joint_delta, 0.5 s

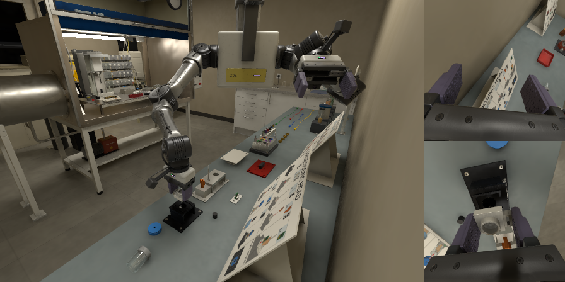R joints 57 27 -68 54 64 -82 58, 624 -275 960, -7 -1 -100, -55 -83 5, 51. L joints 69 22 -54 92 24 -77 48, 704 99 1324, 85 -8 -51, -9 -100 0, 94. Torso joints 533. Base. Camera 1186 -161 1394, -92 -1 -39, -2 100 1

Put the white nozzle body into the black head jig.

R496475480441509538481490 L499500500500499501500500 T501 B500500500
